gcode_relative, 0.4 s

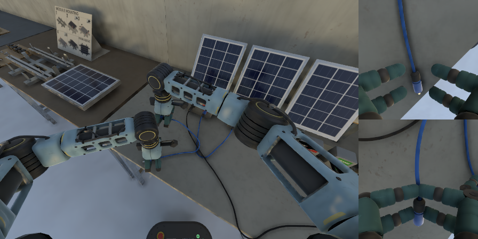R 520 58 972, 1 0 -100, -98 21 -1, 0, tips 19 -4 106, 19 5 106, -19 13 108, -19 -12 107. L 378 98 902, 0 0 -100, -100 -8 0, 31, tips 19 23 109, 19 -23 109, -19 -23 109, -19 23 109. Base. Head 0 51. Camera 131 1 1459, 63 0 -78, 0 -100 0

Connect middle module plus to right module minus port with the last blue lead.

T1 G91 G1 X0.0 Y0.0 Z0.0 A0.0 B0.0 C0.0 S0.2
T2 G91 G1 X3.1 Y4.3 Z-25.0 A-0.1 B0.2 C6.8 S17.9
T2 M100 (thumb) 0.0 -6.1 0.0
T2 M100 (index) 0.0 6.1 -0.2
T2 M100 (middle) 0.0 5.1 -0.2
T2 M100 (ring) 0.0 -6.1 -0.3
